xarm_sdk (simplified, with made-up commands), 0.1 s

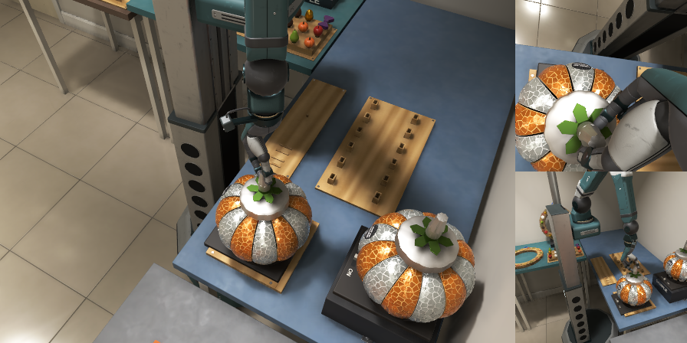R 222 -351 248, 43 -42 -80, -57 56 -60, 15, tips 15 27 124, 15 68 125, 7 45 63. Base. Camera 419 -863 978, -23 56 -79, 92 38 0
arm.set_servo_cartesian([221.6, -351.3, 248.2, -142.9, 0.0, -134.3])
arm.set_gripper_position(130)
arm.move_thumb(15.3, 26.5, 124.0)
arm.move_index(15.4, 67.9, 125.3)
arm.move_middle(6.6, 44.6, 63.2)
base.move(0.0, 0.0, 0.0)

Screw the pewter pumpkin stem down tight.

arm.set_servo_cartesian([221.5, -350.9, 248.1, -142.9, 0.0, -142.7])
arm.set_gripper_position(3)
arm.move_thumb(15.7, 35.1, 122.3)
arm.move_index(16.5, 58.0, 123.1)
arm.move_middle(6.6, 44.2, 63.5)
